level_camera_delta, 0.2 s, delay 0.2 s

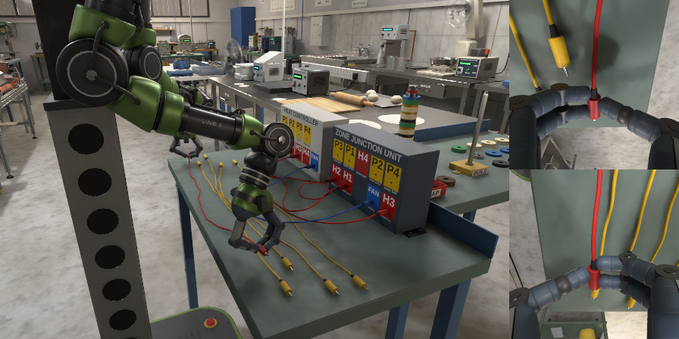R 7 435 617, 15 98 -11, 81 -6 58, 6, tips 0 -12 128, 12 10 130, -12 11 131. L -264 458 1272, 3 98 18, -99 5 -16, 7, tips 0 13 128, 12 -11 130, -12 -11 130. Base. Camera 1280, 0 37 93, 100 1 0

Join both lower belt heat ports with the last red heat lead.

R555457556503461499494t500505498i500496498m500494497 L592486469499540497493t500492495i500507496m500507496 B500500500
